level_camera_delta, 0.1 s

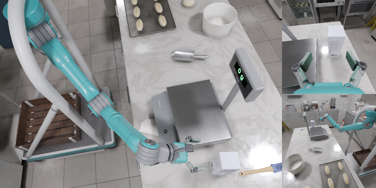R 155 842 167, 88 47 4, 5 0 -100, 96. Camera 1930, -9 88 47, 99 10 0

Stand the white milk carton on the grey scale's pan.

R529491479500503490500
